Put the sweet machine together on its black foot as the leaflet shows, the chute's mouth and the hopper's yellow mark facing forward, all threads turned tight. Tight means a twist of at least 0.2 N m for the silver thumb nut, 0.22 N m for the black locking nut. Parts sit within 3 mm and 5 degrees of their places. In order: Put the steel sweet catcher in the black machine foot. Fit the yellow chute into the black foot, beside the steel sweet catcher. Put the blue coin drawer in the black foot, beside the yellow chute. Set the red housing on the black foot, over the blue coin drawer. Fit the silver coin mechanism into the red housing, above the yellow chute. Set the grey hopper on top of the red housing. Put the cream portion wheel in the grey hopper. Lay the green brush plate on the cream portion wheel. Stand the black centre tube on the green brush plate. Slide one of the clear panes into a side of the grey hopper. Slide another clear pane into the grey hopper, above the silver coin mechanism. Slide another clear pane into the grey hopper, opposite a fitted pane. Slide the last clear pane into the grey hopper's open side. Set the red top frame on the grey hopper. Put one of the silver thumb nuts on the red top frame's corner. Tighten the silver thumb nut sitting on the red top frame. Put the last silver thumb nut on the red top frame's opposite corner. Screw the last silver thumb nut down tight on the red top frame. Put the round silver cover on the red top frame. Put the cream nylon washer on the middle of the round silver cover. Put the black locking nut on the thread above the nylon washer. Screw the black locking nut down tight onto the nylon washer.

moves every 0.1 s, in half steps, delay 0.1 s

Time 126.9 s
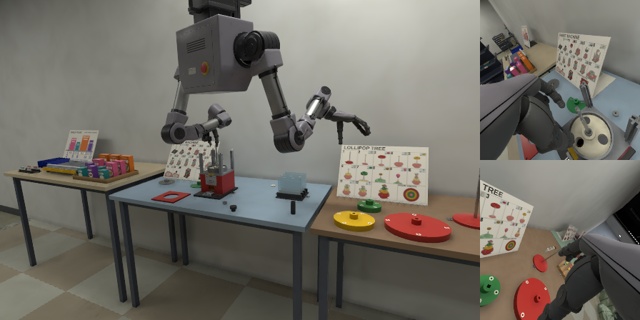C511 R624543567530592475595470501096t515488623i526605624m505606625r484606622l460602603e544536513 L457558659514598517576500435027t515483624i523424626m505457574r489460566l473463559e424532569

B488505519
B476511537
B467514550
B465515553
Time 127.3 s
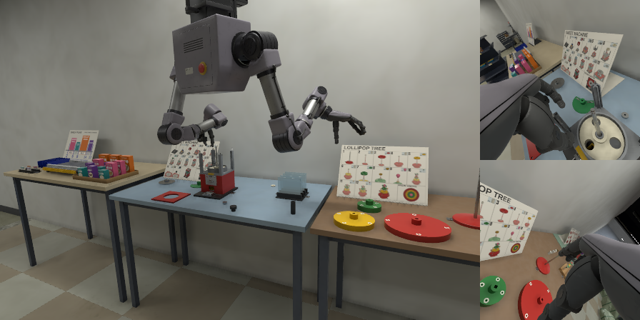C511 R616543575531592477595470508096t515488623i526605624m505606625r484606622l460602603e539536516 L443558655513598518580500440027t515483624i523424626m505457574r489460566l473463559e414532561

B470513547
B482508530
hold
hold
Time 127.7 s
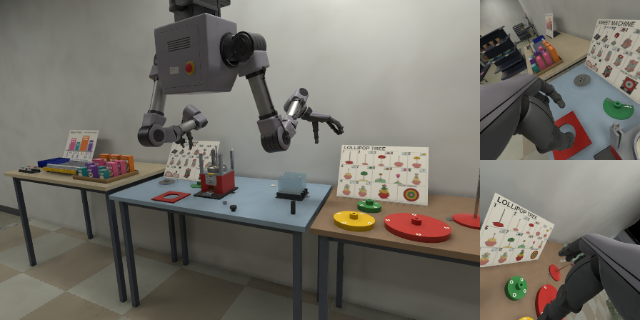C511 R600544587534592481593470519096t515488623i526605624m505606625r484606622l460602603e532536519 L419558646511598519587500450027t515483624i523424626m505457574r489460566l473463559e403532552

hold
hold
hold
hold
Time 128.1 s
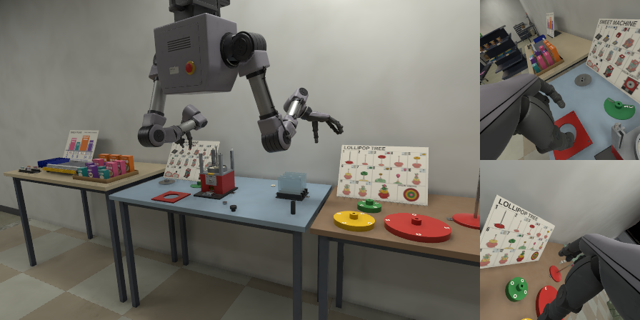C511 R601543587534592481593470518096t515488623i526605624m505606625r484606622l460602603e533536519 L420558646511598519587500450027t515483624i523424626m505457574r489460566l473463559e404532552

L503520523500514500500
L506544547500530500500
L503564571500542500500
L503576581500550500500
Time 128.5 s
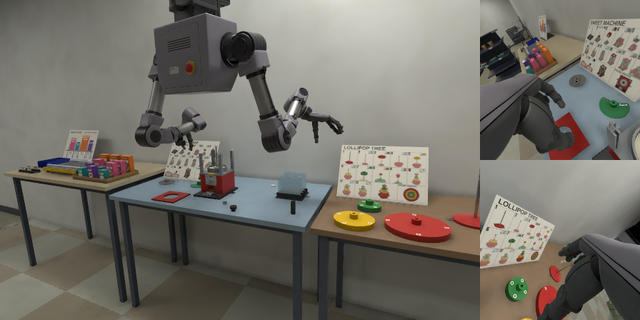C511 R601543587534592481593470518096t515488623i526605624m505606625r484606622l460602603e533536519 L421566655514598516576500435027t515483624i523424626m505457574r489460566l473463559e394532560

L504584591500556500500
L506586592500558498500
L506584592500558498500
L504584591502558498500
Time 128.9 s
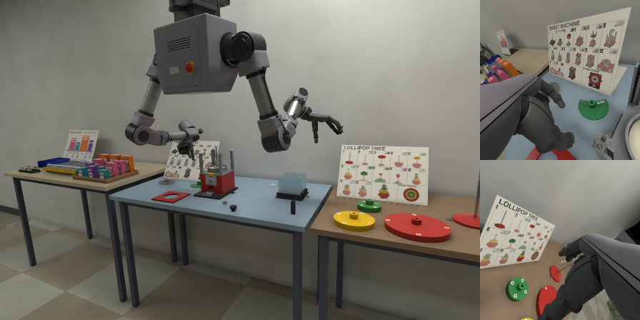C511 R601543587534592481593470518096t515488623i526605624m505606625r484606622l460602603e533536519 L422585674519598508543499410027t515483624i523424626m505457574r489460566l473463559e380529578

L504582591502556498500
L504584591500556498500
L504584591500556498500
L505576585502550498500
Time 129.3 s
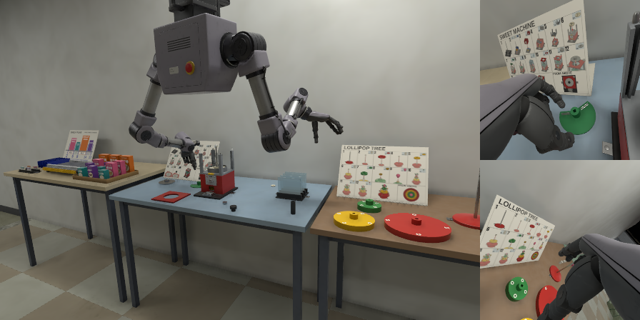C511 R601543587534592481593469518096t515488623i526605624m505606625r484606622l460602603e533536519 L423603692522597499503499400027t515483624i523424626m505457574r489460566l473463559e384530596

L503562571502540500500
L503542553502530500500
L503522527502516500500
L501508508502506500500
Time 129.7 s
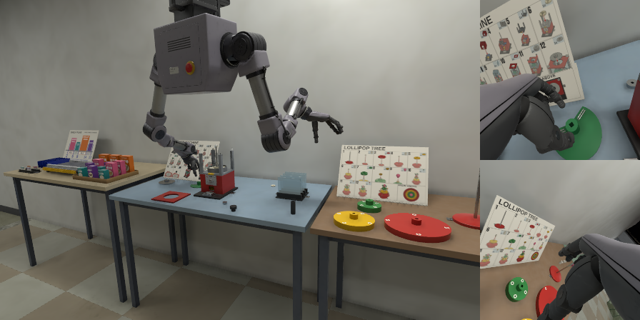C511 R601543587534592481593469518096t515488623i526605624m505606625r484606622l460602603e533536519 L424612704522597495481500402027t515483624i523424626m505457574r489460566l473463559e392530611

hold
hold
hold
hold
L500518500
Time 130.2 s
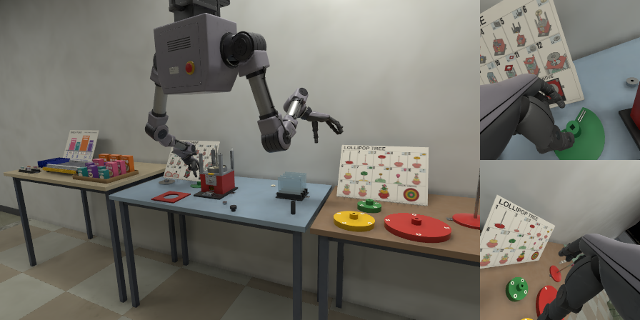C511 R601543587534592481593470518096t515488623i526605624m505606625r484606622l460602603e533536519 L424613704522597496480500402027t515483624i523424626m505457574r489460566l473463559e392530611

L502536500500498500500
L504544501
L504546501500498500500
L502544502500498500500
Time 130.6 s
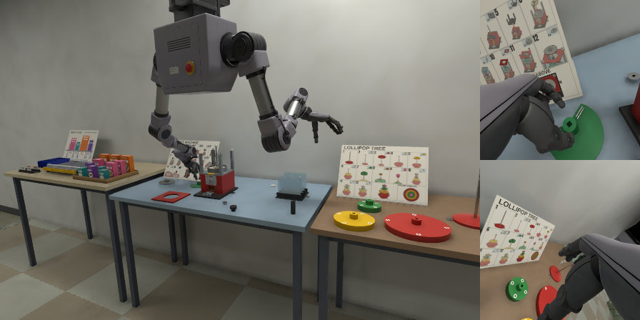C511 R601543587534592481593469518096t515488623i526605624m505606625r484606622l460602603e533536519 L425620704522597496481500402027t515483624i523424626m505457574r489460566l473463559e399531614

L502536502500498500500
L500522500
hold
hold
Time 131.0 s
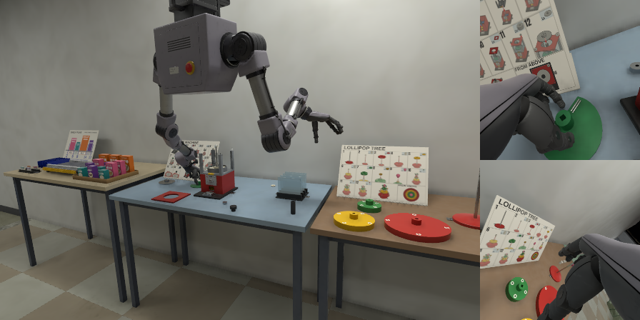C511 R601543587534592481593469518096t515488623i526605624m505606625r484606622l460602603e533536519 L425626704523597496482500402027t515483624i523424626m505457574r489460566l473463559e404530618

L500500500
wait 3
Lt500497500i500503500
Lt500495500i500505500
hold
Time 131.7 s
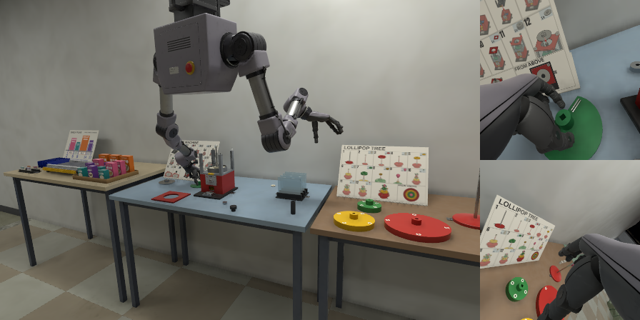C511 R601543587534592481593470518096t515488623i526605624m505606625r484606622l460602603e533536519 L425626704522597496482500402024t515481624i523427625m505457574r489460566l473463559e404531618

Lt500496500i500505500
Lt500496500i500505500
Li500505500
Lt500496500i500505500
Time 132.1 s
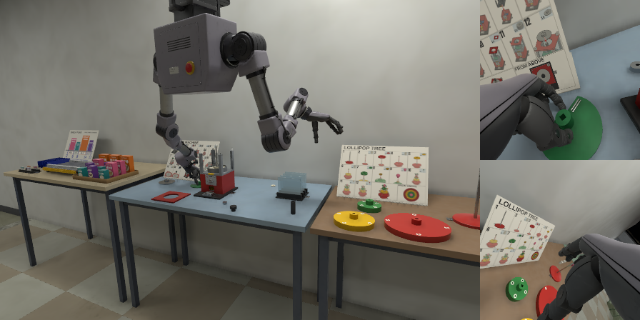C511 R601543587534592481593470518096t515488623i526605624m505606625r484606622l460602603e533536519 L425626704522597496482500402017t515477624i522432626m505457574r489460566l473463559e404531618

Lt500496500i500505500
Lt500496500i500505500
Lt500496499i500504499
Lt501489497i499511496m500500497r500500498l500500498
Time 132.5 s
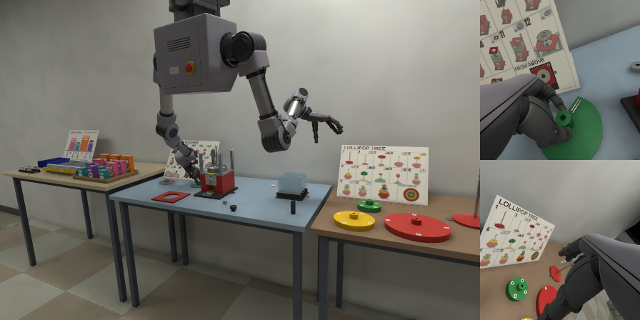C511 R601543587534592481593470518096t515488623i526605624m505606625r484606622l460602603e533536519 L425626704522597496482500402013t515474624i522436626m505457574r489460566l473463559e404531618

Lt502482494i499518493r500500497
L502484500t502481494i498518493m500500497l500500497
L506454501t503480494i499519493m500500497r500500497
L512422504500502500500m500500497r500500497l500500498
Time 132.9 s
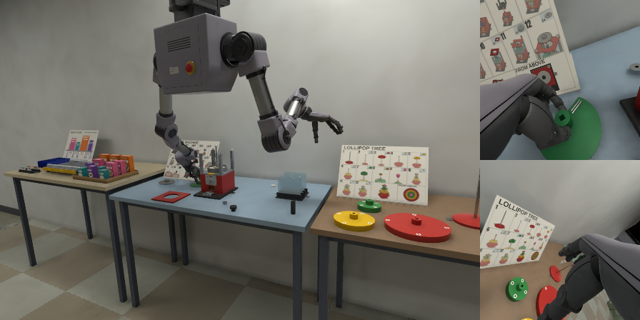C511 R601543587534592481593470518096t515488623i526605624m505606625r484606622l460602603e533536519 L425622704522597496482500402011t513472624i522437625m505457570r489460562l473463557e400531615

L521398507500504500500m500500497l500500498
L529386508500506500500m500500497r500500497l500500498
L531378508500506498500
L531380508t505481495m500500497r500499497l500499498
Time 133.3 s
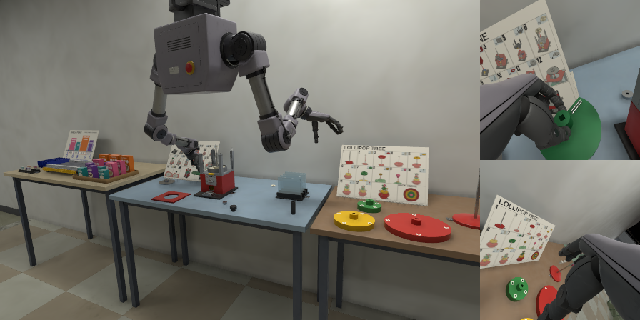C511 R601543587534592481593470518096t515488623i526605624m505606625r484606622l460602603e533536519 L431595705522597496478501402011t513473624i522437625m505456566r488460558l473463554e389529610

L531378508498504498500
L531378508498506500500
L531378508498506500500m500499498r500499499l500499498
L531380508498506498500
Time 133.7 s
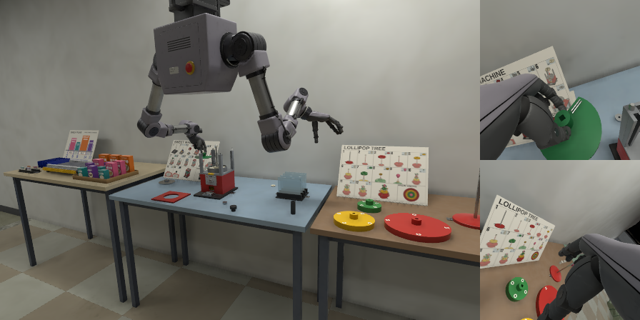C511 R601543587534592481593470518096t515488623i526605624m505606625r484606622l460602603e533536519 L438570707522597495476500403011t514473624i522437625m505456564r488458557l473461552e381524613

L533374508500506498500
L542386502500510500500
L562402490498516500500
L581432468498524500500
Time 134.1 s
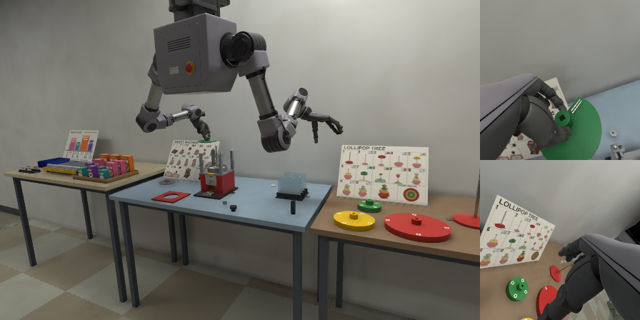C511 R601543587534592481593470518096t515488623i526605624m505606625r484606622l460602603e533536519 L446549706522597493469500405011t514473624i522437625m505455563r488458556l472461551e381520621

L590470443498532500500
L580496418498536500500
L558506399500536500500
L526514393500530500500
